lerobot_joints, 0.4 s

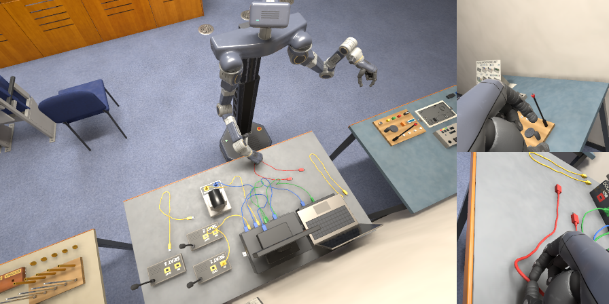R joints 60 11 -56 84 42 -73 -65, 438 -170 29, 0 0 -100, 55 83 0, 0, tips 17 38 107, 19 52 108, 6 45 62, -10 43 56, -22 42 51. L joints 74 58 -26 121 36 -105 40, 411 469 477, 47 2 -88, -60 -72 -34, 17, tips 15 -24 124, 16 -69 125, 6 -44 74, -10 -40 66, -21 -39 59. Torso joints 710. Base. Camera 942 -575 1477, -39 16 -90, 38 93 0
{"right_j1.pos": 60.0, "right_j2.pos": 10.6, "right_j3.pos": -56.4, "right_j4.pos": 84.5, "right_j5.pos": 42.3, "right_j6.pos": -73.1, "right_j7.pos": -65.4, "right_grip.pos": 0, "right_thumb_x.pos": 17.4, "right_thumb_y.pos": 38.2, "right_thumb_z.pos": 107.1, "right_index_x.pos": 19.1, "right_index_y.pos": 51.9, "right_index_z.pos": 108.1, "right_middle_x.pos": 6.2, "right_middle_y.pos": 44.9, "right_middle_z.pos": 62.4, "right_ring_x.pos": -9.7, "right_ring_y.pos": 43.1, "right_ring_z.pos": 55.6, "right_little_x.pos": -22.0, "right_little_y.pos": 41.8, "right_little_z.pos": 50.6, "left_j1.pos": 74.4, "left_j2.pos": 58.5, "left_j3.pos": -26.0, "left_j4.pos": 121.0, "left_j5.pos": 36.3, "left_j6.pos": -105.3, "left_j7.pos": 40.2, "left_grip.pos": 18, "left_thumb_x.pos": 15.3, "left_thumb_y.pos": -24.4, "left_thumb_z.pos": 124.2, "left_index_x.pos": 15.6, "left_index_y.pos": -69.2, "left_index_z.pos": 125.3, "left_middle_x.pos": 6.0, "left_middle_y.pos": -43.6, "left_middle_z.pos": 74.0, "left_ring_x.pos": -9.8, "left_ring_y.pos": -40.1, "left_ring_z.pos": 66.4, "left_little_x.pos": -21.3, "left_little_y.pos": -38.7, "left_little_z.pos": 59.3, "t1.pos": 710.3, "forward.pos": 0.0, "left.pos": 0.0, "turn_left.pos": 0.0}

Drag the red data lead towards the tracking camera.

{"right_j1.pos": 63.4, "right_j2.pos": 9.7, "right_j3.pos": -58.6, "right_j4.pos": 79.9, "right_j5.pos": 43.0, "right_j6.pos": -69.8, "right_j7.pos": -70.2, "right_grip.pos": 1, "right_thumb_x.pos": 18.6, "right_thumb_y.pos": 47.6, "right_thumb_z.pos": 101.7, "right_index_x.pos": 21.1, "right_index_y.pos": 43.5, "right_index_z.pos": 103.1, "right_middle_x.pos": 6.2, "right_middle_y.pos": 44.9, "right_middle_z.pos": 62.3, "right_ring_x.pos": -9.8, "right_ring_y.pos": 42.6, "right_ring_z.pos": 55.8, "right_little_x.pos": -21.6, "right_little_y.pos": 41.4, "right_little_z.pos": 51.2, "left_j1.pos": 74.4, "left_j2.pos": 58.6, "left_j3.pos": -26.0, "left_j4.pos": 120.9, "left_j5.pos": 36.3, "left_j6.pos": -105.3, "left_j7.pos": 40.2, "left_grip.pos": 18, "left_thumb_x.pos": 15.4, "left_thumb_y.pos": -24.2, "left_thumb_z.pos": 124.2, "left_index_x.pos": 15.4, "left_index_y.pos": -69.3, "left_index_z.pos": 125.3, "left_middle_x.pos": 5.9, "left_middle_y.pos": -43.5, "left_middle_z.pos": 73.9, "left_ring_x.pos": -9.8, "left_ring_y.pos": -40.1, "left_ring_z.pos": 66.6, "left_little_x.pos": -21.6, "left_little_y.pos": -39.4, "left_little_z.pos": 59.2, "t1.pos": 709.7, "forward.pos": 0.0, "left.pos": 0.0, "turn_left.pos": 0.0}
